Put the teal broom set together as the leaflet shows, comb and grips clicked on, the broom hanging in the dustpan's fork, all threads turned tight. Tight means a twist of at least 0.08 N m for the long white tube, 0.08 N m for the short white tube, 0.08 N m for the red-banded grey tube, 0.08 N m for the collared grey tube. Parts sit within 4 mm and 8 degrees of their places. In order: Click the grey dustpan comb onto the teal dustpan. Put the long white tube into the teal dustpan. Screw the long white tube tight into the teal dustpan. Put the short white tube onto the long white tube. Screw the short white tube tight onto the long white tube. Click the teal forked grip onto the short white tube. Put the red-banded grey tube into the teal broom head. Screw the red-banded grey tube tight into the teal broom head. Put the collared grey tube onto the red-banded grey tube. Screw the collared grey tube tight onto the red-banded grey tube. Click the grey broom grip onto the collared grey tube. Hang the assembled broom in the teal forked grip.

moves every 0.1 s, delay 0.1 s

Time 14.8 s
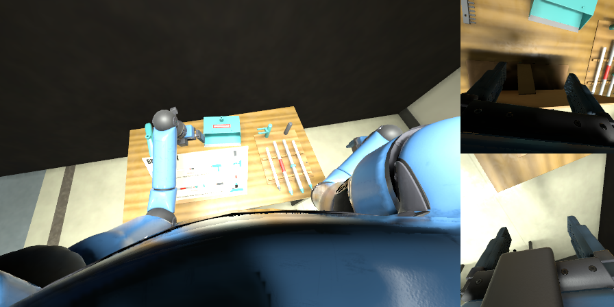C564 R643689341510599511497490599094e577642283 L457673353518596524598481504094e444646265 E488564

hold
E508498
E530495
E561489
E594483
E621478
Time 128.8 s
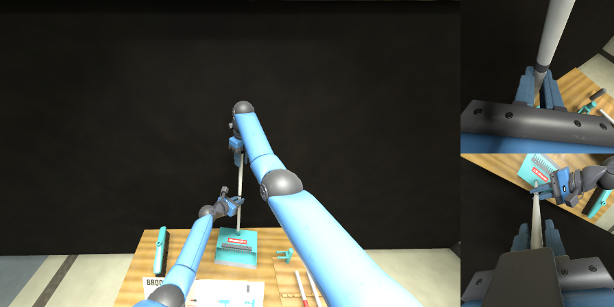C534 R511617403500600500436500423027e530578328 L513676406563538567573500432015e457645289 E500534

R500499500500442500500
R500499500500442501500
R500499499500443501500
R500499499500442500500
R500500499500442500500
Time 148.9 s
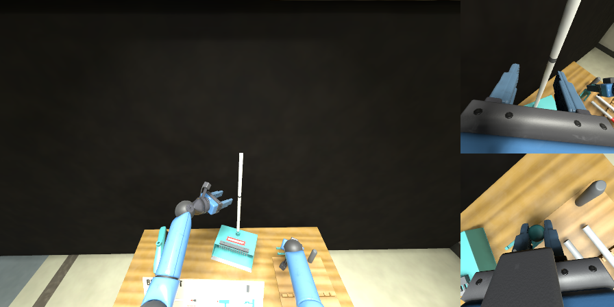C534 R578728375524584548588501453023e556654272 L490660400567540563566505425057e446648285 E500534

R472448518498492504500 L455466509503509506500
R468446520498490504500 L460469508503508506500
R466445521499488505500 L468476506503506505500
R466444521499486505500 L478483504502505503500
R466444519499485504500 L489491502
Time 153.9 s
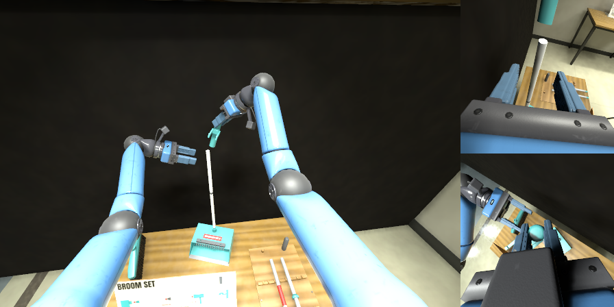C534 R484572413434568530560525576023e535577330 L462610407591537518520500402057e426608321 E500534

hold
hold
R501500500
hold
hold
R500499499
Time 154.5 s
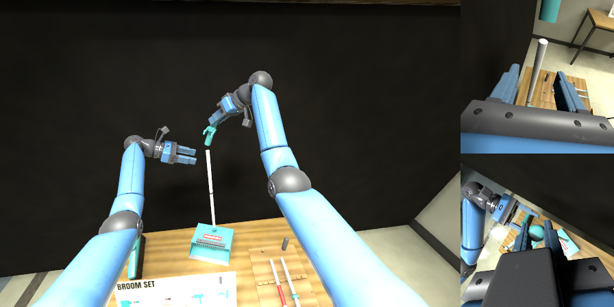C534 R483572412433567530561527575023e535577330 L462610407591537518520500402057e426608321 E500534

R501499499 L501499499
R501499499
hold
L500500500
hold
R500500500 L503501500
R500502499 L508504501
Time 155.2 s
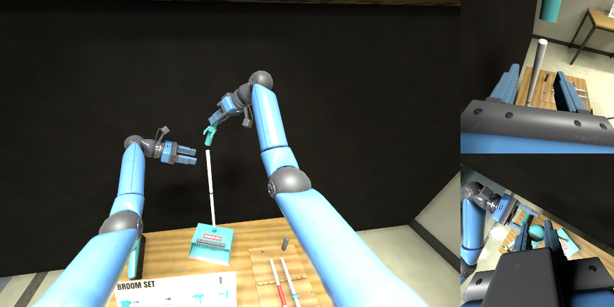C534 R483572412433567530561527575023e535577330 L462610407591537519520500402057e426608321 E500534

R501504499 L514507502
R502505499 L520510503
R502506500 L522511503
R502507499 L521510503
R501506499 L518507503
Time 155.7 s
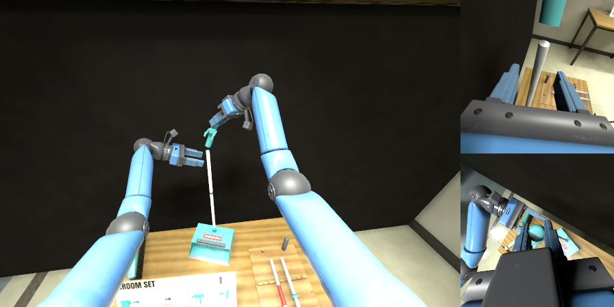C534 R483574412433567530561527575023e536580329 L471615409591537518520500402057e432610321 E500534

R500504499 L515504502
R500502499 L512502501
L508502501
L505501501
hold
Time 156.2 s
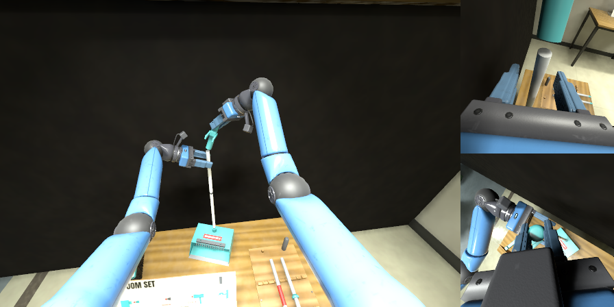C534 R484576412433567530561527575023e536581329 L478617410591537518520500402057e435611321 E500534

hold
L500500499500501500460
L500500499500501500460
L500499500500500500460
hold
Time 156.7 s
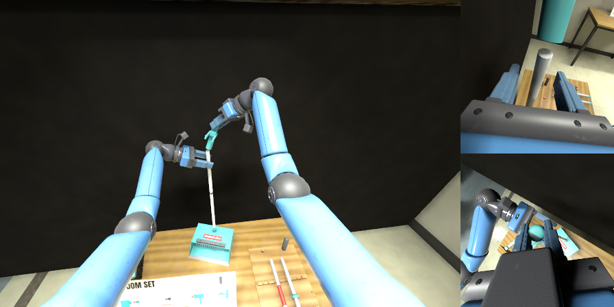C534 R484576412433567530561527575023e536581329 L479617410591537518519500402050e435610321 E500534

L500499500500500500460
L500499499500500500472
hold
hold
L500500500
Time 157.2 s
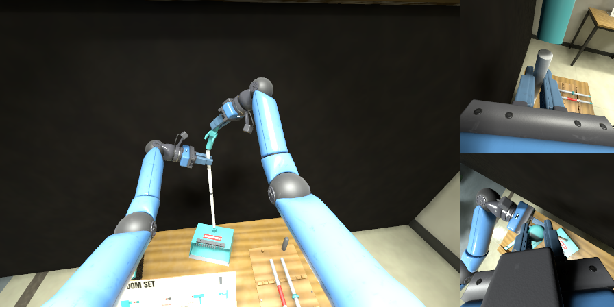C534 R484576412433567530561527575023e536581329 L479617410591537518519500402015e435610321 E500534

hold
hold
R500500500
R500502500500500501500
R500504500
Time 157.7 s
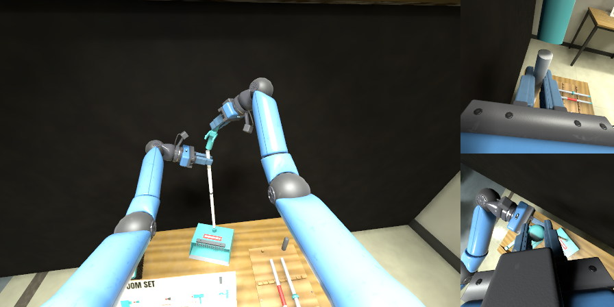C534 R483576412432567530560527575023e536581329 L479617410591537518519500402015e435610322 E500534

R500505500
R500505499
R498504499
R497504499
R496503499
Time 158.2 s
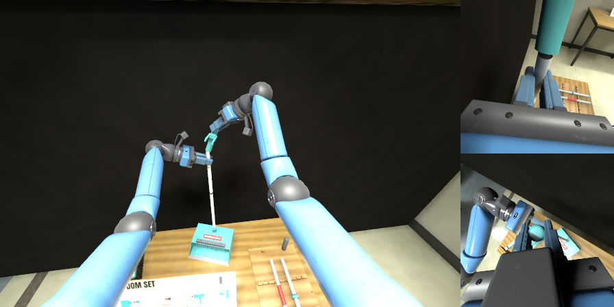C534 R483579412432567530560528575023e536584329 L478617410591537518519500402015e435610322 E500534

R495502499
R495501499501500498500
R494501499501500497500
R494500499501500496500
R494499498501500496500
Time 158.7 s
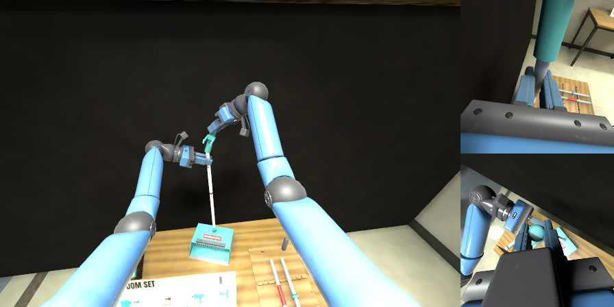C534 R481580412436570531562523575023e533583328 L478617410591537518519500402015e435610322 E500534

R494498498501500496500
R494499499501499496500
R494499499501499495500
R495499498501500496500
R495498498501500496500
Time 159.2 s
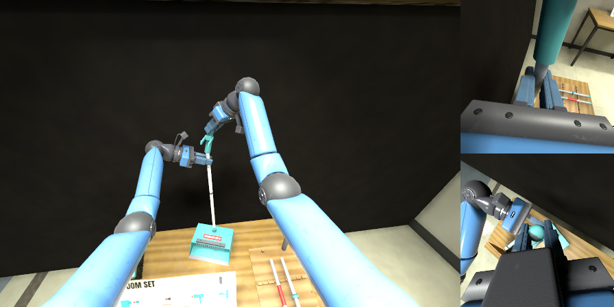C534 R478580411444576533564515576023e529580328 L478617410591537518519500402014e435610321 E500534

R495499499501500496500
R495499499501500495500
R495500499501500495500
R495500499501500495500
R495499499501500495500
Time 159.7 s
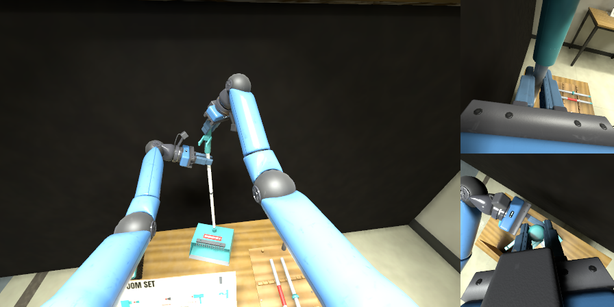C534 R476580411451580534565507576023e525577327 L478617410591537518519500402014e435610322 E500534

R496500499501500496500
R496501499501500496500
R497502499501500497500
R499503499
R500505500
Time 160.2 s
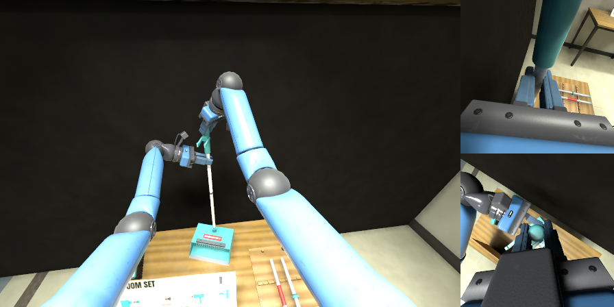C534 R474581410458583536565500576023e522576326 L478617410591537518519500402014e435610322 E500534

R500506500
R500506500
R500506500
R500505500
R500507500
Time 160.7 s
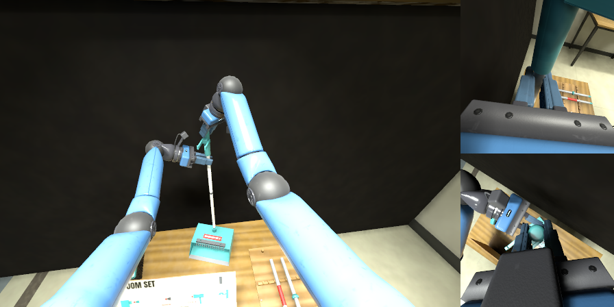C534 R474583410458583536565501576023e522578326 L478617410591537518519500402014e435610322 E500534

R499509500
R499512501
R499514502
R499515502
R499517502
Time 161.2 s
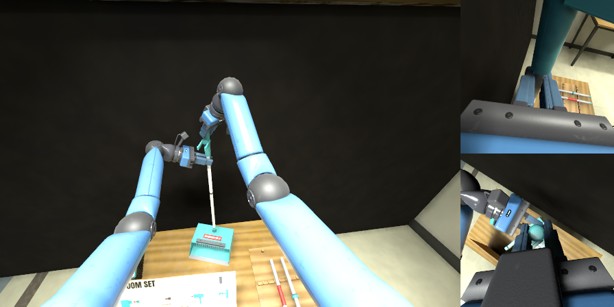C534 R474584410457583537565500576023e522579327 L478617410591537518519500402015e435610322 E500534

R500501502499500500500 L500501502
hold
hold
hold
hold
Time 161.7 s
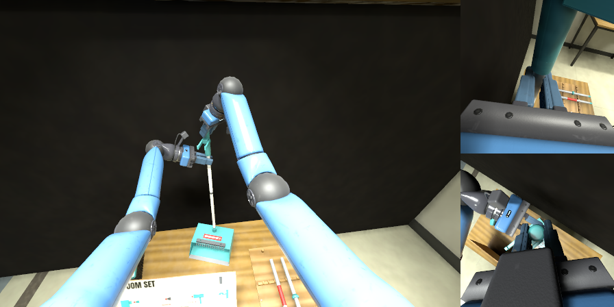C534 R474583410457583537565500576023e522578326 L479617410591537518519500402014e435610322 E500534

hold
R501500499498500499500
R501499500
hold
hold
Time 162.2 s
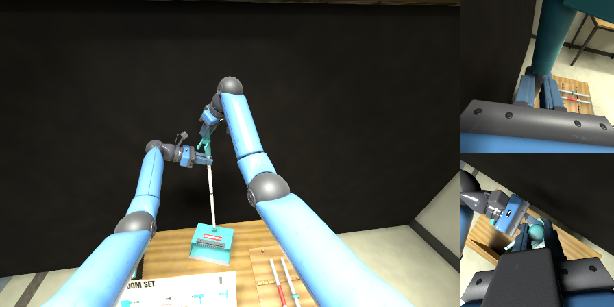C534 R474583410457583536565500576023e522578326 L479617410591537518519500402014e435610322 E500534

hold
L500500500
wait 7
R501499498499500499529 L500499500500500500540
L500499500500500500540
L500499499500500500540
L500499499500500500540
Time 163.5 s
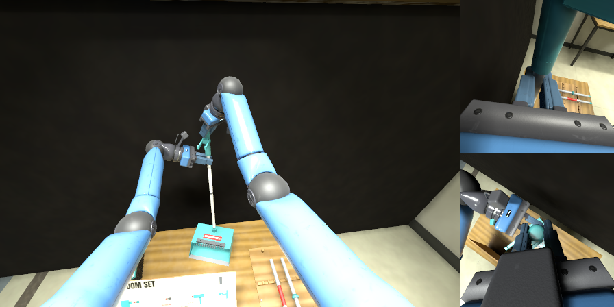C534 R474583410457583536565500576029e522578326 L479617410591537518519500402014e435610321 E500534

R500499499 L500499500500500500540
L500500500500500500526
hold
hold
R501498499 L499499499
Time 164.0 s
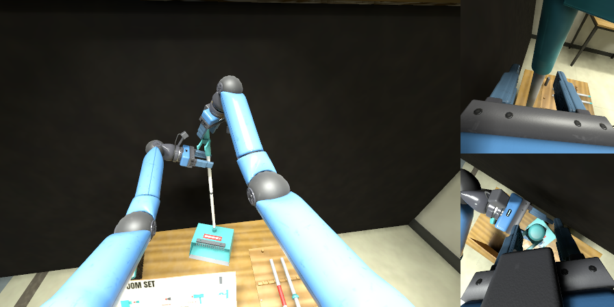C534 R474583410458584536565500576052e522577326 L479617410591537518519500402056e435610322 E500534

R503493497 L493497498
R507487494 L486495497
R511483491501499500500 L480492496
R515483489502499501500 L477490495
R521491489504498501500 L480491495
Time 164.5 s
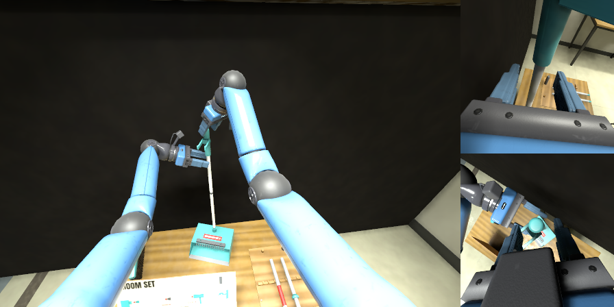C534 R477578408458583536565500576052e523577326 L473615409591537518519500402056e432610321 E500534

R527503490506497501500 L485493496
R531521490506498501500
R533537490506500500500 L499499500
R532549489503503500500
R530555486500506500500
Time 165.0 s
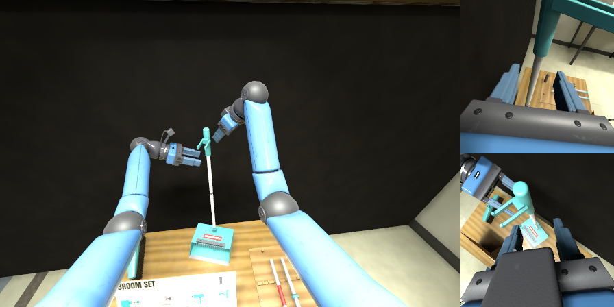C534 R494587401456578544563492577052e533604322 L466612408591537518519500402056e428609321 E500534

R528557484498507499500
R528557482497508499500
R529557481497509499500
R529556482497509499500
R526552483497508500500
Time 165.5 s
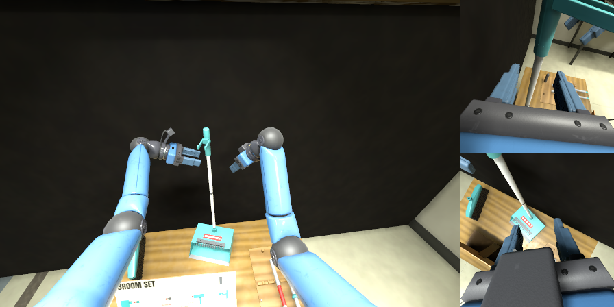C534 R510618392464580548574494567052e542630307 L466613408591537518519500402056e429609321 E500534

R523546485497508500500
R518535488497506500500
R512524491498504500500
R506512495
R502503498
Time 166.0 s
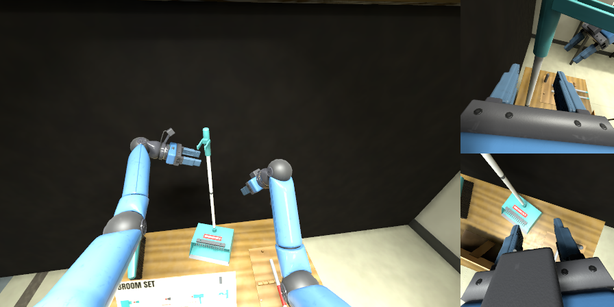C534 R520638385469582548581497558052e546641296 L466613408591537518519500402056e428609321 E500534

hold
hold
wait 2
R499500500
L499499500
hold
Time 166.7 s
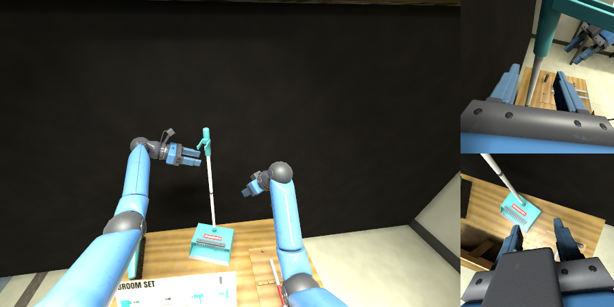C534 R520639385469582548581497558052e546641296 L466612408591537518519500402056e428609321 E500534

hold
hold
R500501500 L500502499
R500506500e499507500 L500507499e500508499
R500513500e499514500 L500513500e500515500
R500519500e499519500 L500518500e500520500
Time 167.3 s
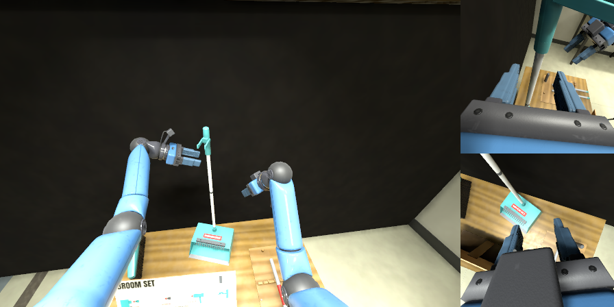C534 R520639386469582548581497558052e546641296 L466613408591537518519500402056e428609321 E500534

R500523500e500521498 L500523500e500522499
R500525500e500522497 L500525500e500522499
R500522500e500521499 L500521500e500521500
R500521499e499521500 L500520500e500521500
R500520499e499521500 L500520500e500522500
